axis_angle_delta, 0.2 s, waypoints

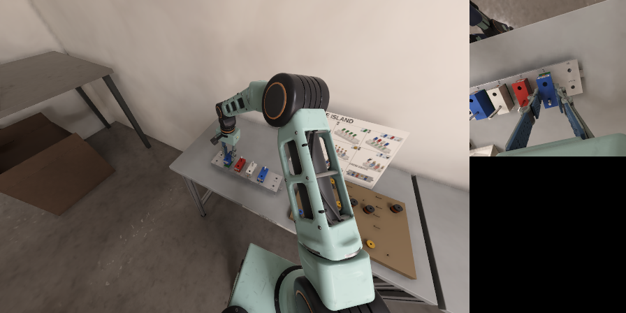R 466 405 66, 2 -1 -100, 9 100 -1, 31. Base. Head 24 50. Camera -9 166 694, 59 26 -77, 40 -92 0

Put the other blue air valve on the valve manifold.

position: 0.0 0.0 -1.1; gripper: 2.1
base: 0.0 0.0 0.0
